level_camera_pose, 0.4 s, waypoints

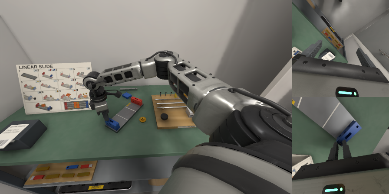R -207 383 350, 0 100 0, 41 0 -91, 15. L -451 146 13, 0 100 0, -73 0 -68, 110. Base. Head -43 36. Camera 447, 0 59 81, 100 0 0
R448596337500600500541500409015 L387537253500600500427500432110 B500500500 E500500

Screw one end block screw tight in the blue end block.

R448596337500600500582500443015
